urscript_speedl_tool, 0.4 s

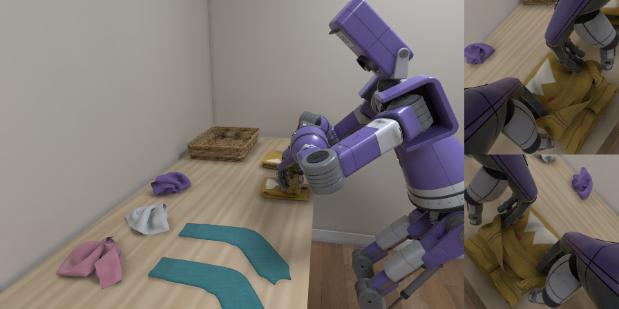R 254 472 1199, 25 97 1, -97 25 -5, 33, tips 15 23 125, 22 71 127, 3 72 127, -14 72 124. L 218 473 1071, 21 97 -15, 79 -25 -55, 32, tips 15 -23 125, 21 -70 128, 4 -71 127, -14 -71 124. Base. Camera 1333, -1 30 95, 100 3 0

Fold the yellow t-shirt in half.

speedl(in_tool([-0.003, 0.006, -0.016, 0.11, 0.02, 0.04]), a=5) # right
rq_move(94) # right
set_thumb([0.000, 0.001, -0.002]) # right
set_index([0.001, 0.005, -0.003]) # right
set_middle([0.002, 0.014, -0.001]) # right
set_ring([0.003, 0.000, -0.002]) # right
speedl(in_tool([-0.004, -0.007, -0.017, -0.11, 0.02, -0.03]), a=5) # left
rq_move(95) # left
set_thumb([0.000, 0.000, 0.001]) # left
set_index([0.001, -0.009, -0.001]) # left
set_middle([-0.001, 0.001, 0.000]) # left
set_ring([0.003, -0.006, -0.001]) # left
set_base([0.000, 0.000, 0.000])
